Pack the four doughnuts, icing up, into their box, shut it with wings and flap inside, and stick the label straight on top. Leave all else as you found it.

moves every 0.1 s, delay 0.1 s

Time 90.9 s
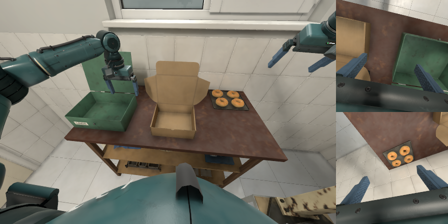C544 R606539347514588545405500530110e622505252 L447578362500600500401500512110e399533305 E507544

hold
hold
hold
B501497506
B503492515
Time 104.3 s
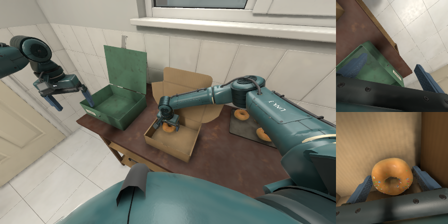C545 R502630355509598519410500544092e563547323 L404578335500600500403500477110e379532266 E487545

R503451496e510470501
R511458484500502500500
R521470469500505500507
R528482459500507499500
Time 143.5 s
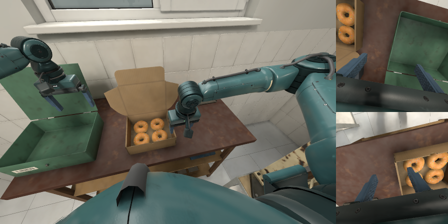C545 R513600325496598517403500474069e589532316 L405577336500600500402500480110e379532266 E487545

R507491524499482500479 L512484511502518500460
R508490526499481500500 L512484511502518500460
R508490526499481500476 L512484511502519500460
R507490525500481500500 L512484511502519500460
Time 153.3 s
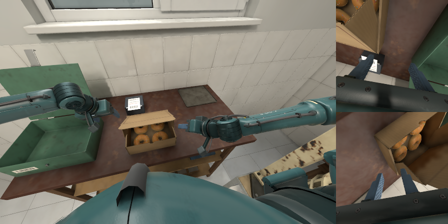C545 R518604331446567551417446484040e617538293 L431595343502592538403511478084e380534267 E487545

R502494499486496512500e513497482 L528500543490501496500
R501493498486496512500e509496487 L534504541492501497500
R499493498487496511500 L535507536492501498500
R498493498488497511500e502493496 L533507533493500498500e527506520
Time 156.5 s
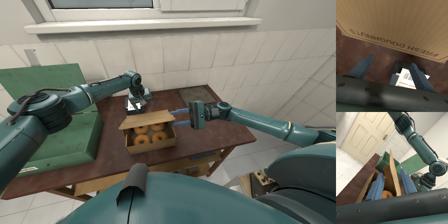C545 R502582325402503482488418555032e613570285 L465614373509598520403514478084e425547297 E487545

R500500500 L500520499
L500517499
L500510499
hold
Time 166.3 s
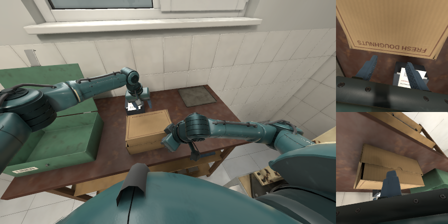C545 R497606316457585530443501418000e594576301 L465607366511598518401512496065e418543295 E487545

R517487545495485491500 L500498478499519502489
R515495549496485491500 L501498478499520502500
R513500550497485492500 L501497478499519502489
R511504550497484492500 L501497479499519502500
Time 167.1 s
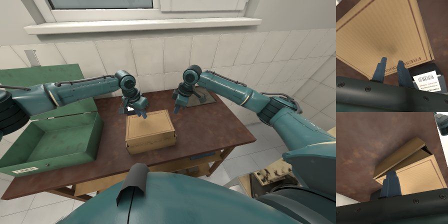C545 R510601357479598503484499401000e582560315 L466604346512599509416506553021e405539290 E487545

R504501512497496491500 L501496478499519502491
R502501504498499495500 L501497478499519502500
L500497479499519502494
L500497483499515502500
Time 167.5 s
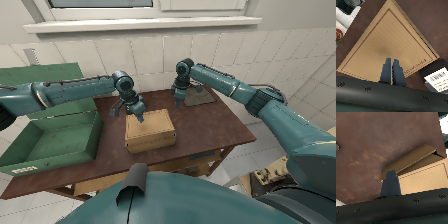C545 R511601361489599497489496401000e577558318 L466602337511599505434504575001e402538288 E487545

L501498487499511502500
L501499492500506501500
L500500497500502500500
hold
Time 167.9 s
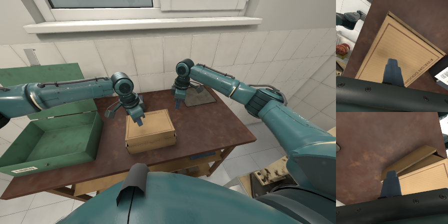C545 R511602361489599498489497401000e577558318 L467601332510599503445503583000e401537287 E487545

hold
L500509499
L501518498
L501522498
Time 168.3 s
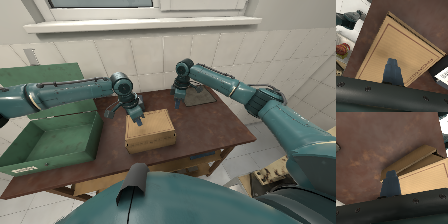C545 R511602361489599498489497401000e577558318 L466604332510599502445504583000e401539287 E487545

L501520498
L500518498e501506500
L500516498e501504500
L500513499
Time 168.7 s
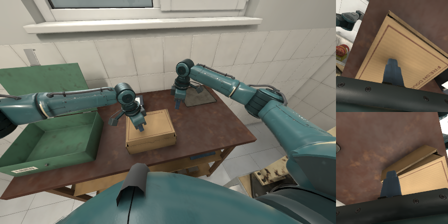C545 R511602361489599498489497401000e577558318 L467613331510599502445504583000e402543287 E487545

L500512499
L500510500
L500509500
L500506500
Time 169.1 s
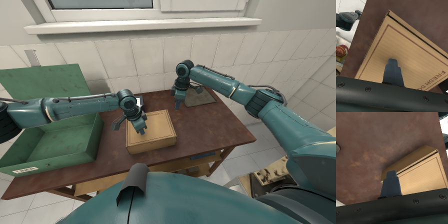C545 R511603361489599498489497401000e577558318 L467617331510599503445503583000e402545287 E487545

hold
hold
L502504501
L505505501
L505506501
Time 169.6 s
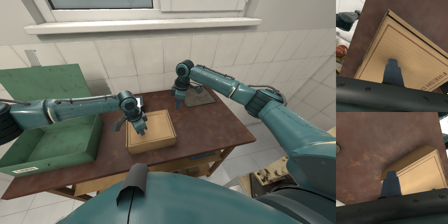C545 R511602361489599498489497401000e577558318 L467618331510600503445503583000e403546288 E487545

hold
hold
L502491502501501500500
L500478506502502500500
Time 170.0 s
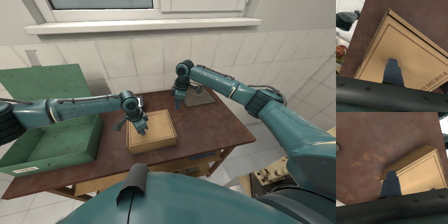C545 R511602361489599498489497401000e577558318 L468618331509600503445503583000e403546288 E487545

L494476516507503503500
L488486523512505506510
R500500500 L486494527515506508506e502488502
L485497529515507509540
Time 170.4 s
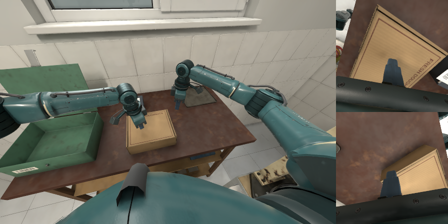C545 R511602361489599498489497401000e577558318 L465611337505599512449492585000e403541288 E487545

L485495530515507509540
L484493531516506508540
L484494531516506508540
L484494531515506508540
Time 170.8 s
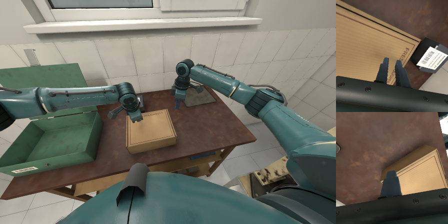C545 R511602361489599498489497401000e577558318 L459608349494594534460467585021e403537289 E487545

L485493530515506509538
L486491529515506509500e500496500
L487491528515507508500e500495500
L487494527515506508500
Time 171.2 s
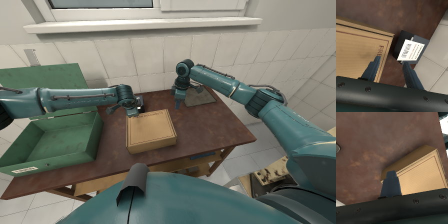C545 R511602361489599498489497401000e577558318 L451605364487581557475442577061e403536289 E487545

L490503520511504506500
L494510513507503504500
L497509506
hold
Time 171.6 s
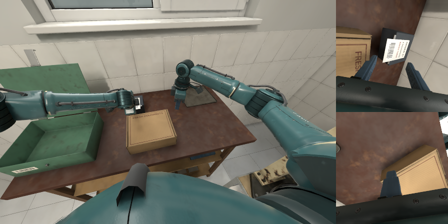C545 R511602361489599498489497401000e577558318 L448606371484571568484430570068e404539289 E487545

L500501500501500500500
hold
hold
L498506507
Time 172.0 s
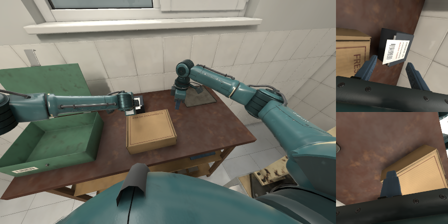C545 R511602361489599498489497401000e577558318 L448607372484570569485429569068e404539289 E487545

L496513515
L496517518
L496517518
L496515517
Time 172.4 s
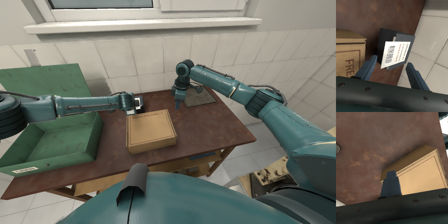C545 R511602361489599498489497401000e577558318 L446612378484571569484429569068e408544291 E487545

L496512515500500500486
L498506508
L500501501500500500470
L501497497
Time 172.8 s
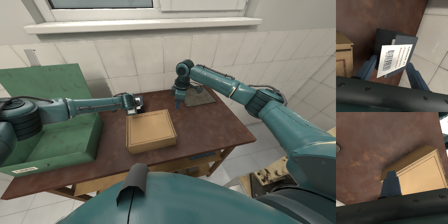C545 R511602361489599498489497401000e577558318 L445617382484571569484429569068e411547292 E487545

L500496496500500500460
L500496497500499500460
L500497498
L500498500
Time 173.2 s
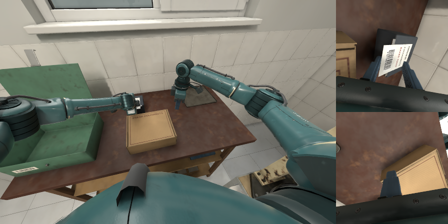C545 R511602361489599498489497401000e577558318 L445616381484571569484429569044e410546291 E487545

hold
L499501504500500500474
hold
hold
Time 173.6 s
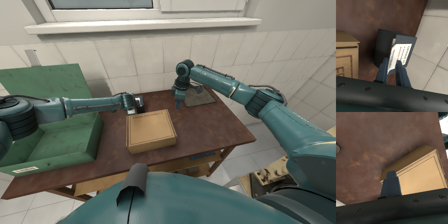C545 R511602361489599498489497401000e577558318 L445615381483571568484430569008e410546291 E487545

hold
hold
hold
L500492501
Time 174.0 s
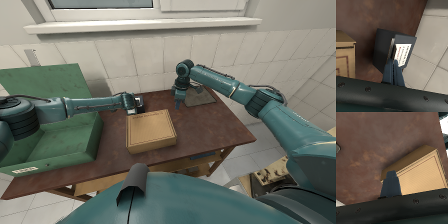C545 R511602361489599498489497401000e577558318 L445615381483571569484429569000e410546291 E487545

L499484504e500487501
L498479507
L498479508
L498478507
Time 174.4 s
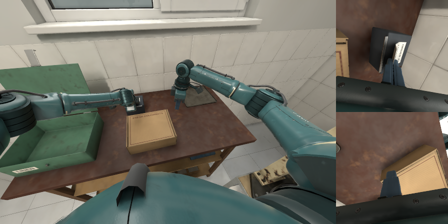C545 R511602361489599498489497401000e577558318 L445609383484571569484430569000e410541292 E487545

L498477507
L498473508
L499469507
L504470499
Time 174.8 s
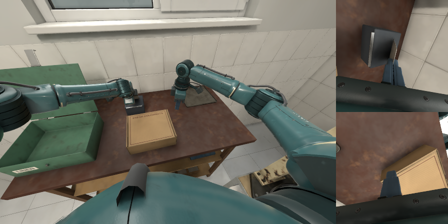C545 R511602361489599498489497401000e577558318 L444598386484571569484430569000e410536292 E487545

L510475488
L519483475e494485496
L526493464e495487496
L528499458e496492497
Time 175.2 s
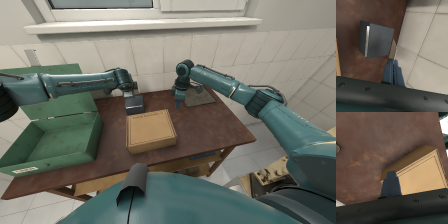C545 R511602361489599498489497401000e577558318 L448589381484571569484429569000e408531291 E487545

L528501457500499500500e500493499
L529502458
L529504458
L529508460
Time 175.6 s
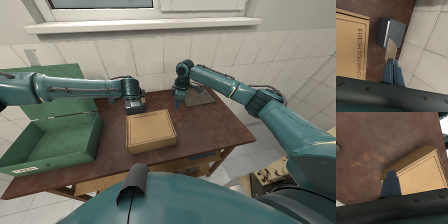C545 R511602361489599498489497401000e577558318 L460588363483570569484429569000e408527290 E487545

L528513462
L524514470e517506508
L517512479e513504506
L509507489
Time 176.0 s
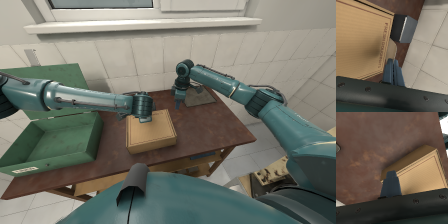C545 R511602361489599498489497401000e577558318 L472593348483570569484429569000e413530293 E487545

hold
hold
hold
R487502498 L500507499
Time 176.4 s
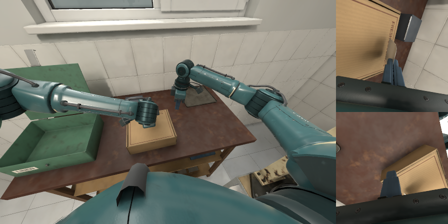C545 R511602361489599498489497401000e577558318 L474595345483571569484429569000e415530294 E487545

R472504496 L501515497
R462505495 L502518494
R460505495 L502516491501500500500
R459506494 L503515489
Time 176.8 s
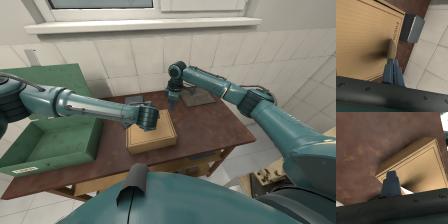C545 R500604360490599498489496401000e566559320 L475600343483570569484429569000e416535294 E487545

R458507493 L503515489502500500500
R459507494 L502514490
R462507494 L502515491502500501500
R470509494 L502514492
